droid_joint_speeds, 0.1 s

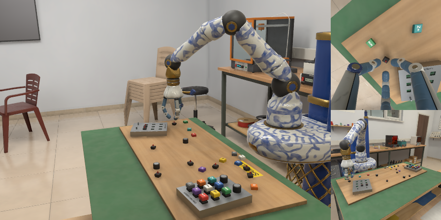R joints 8 36 -35 98 25 54 -84, 462 -268 58, 1 -1 -100, 85 52 0, 28, tips 0 -22 147, 19 11 147, -19 11 147. Torso joints 494. Base. Camera 892 1092 462, -27 -93 -25, -96 28 -4

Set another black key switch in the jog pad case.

[0.03, 0.09, 0.07, 0.06, 0.06, -0.15, -0.03, 0.81, 0.000, 0.000, 0.000, 0.000, 0.000, 0.000, 0.000, 0.000, 0.000, 0.000, 0.000, 0.000, 0.00]
